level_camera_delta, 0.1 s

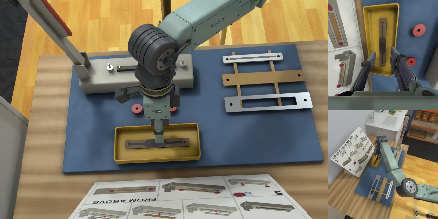R -51 701 270, -2 97 -23, -3 23 97, 36. Camera 1580, -5 91 41, 100 6 0

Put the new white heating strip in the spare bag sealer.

R533474528481500505500
